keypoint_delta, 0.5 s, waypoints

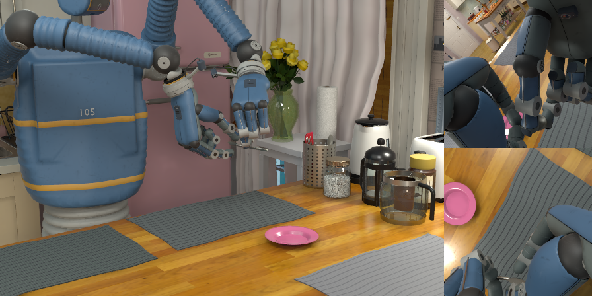R 19 400 1873, 77 48 42, -35 87 -35, 10, tips 26 49 198, 29 100 200, 11 70 120, -18 65 106. L 73 408 1856, 9 99 -10, 7 9 99, 0, tips 29 -60 176, 33 -86 178, 11 -71 108, -18 -66 97. Camera 627, 0 22 98, 100 1 0

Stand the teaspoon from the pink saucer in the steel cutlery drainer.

R500501499502496501499504498t500500500i500501500m500500499r500500500 L500500500t500497499i500502499m500500500r500500500
